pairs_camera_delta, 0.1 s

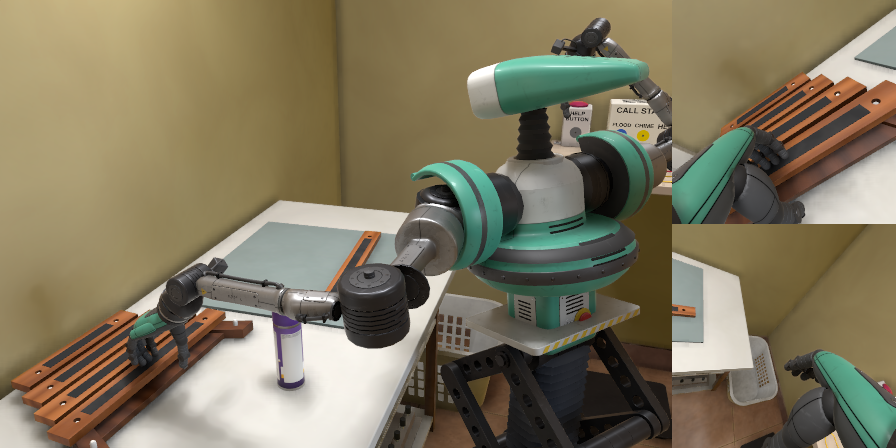R 549 -294 1588, 3 93 36, -49 -30 82, 96, tips 15 -12 123, 21 106 124, 4 106 125, -13 107 122, -28 104 102. L -318 250 1158, 5 89 46, 91 15 -39, 57, tips 15 -11 125, 21 -82 125, 4 -83 125, -13 -83 122, -28 -85 110. Base. Camera 698, -3 -93 -36

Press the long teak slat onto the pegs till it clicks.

R: position x=-1 y=+0 z=+0 | L: position x=+4 y=+18 z=+6 rotation rx=-0.4 ry=+0.5 rz=-1.4 grip=-1 thumb thumb_x=+0 thumb_y=+0 thumb_z=+0 index index_x=+0 index_y=+0 index_z=+0 middle middle_x=+0 middle_y=+1 middle_z=+1 ring ring_x=+0 ring_y=-1 ring_z=+0 little little_x=+0 little_y=+1 little_z=+0 | base forward=+0 left=+0 turn_left=+0.0
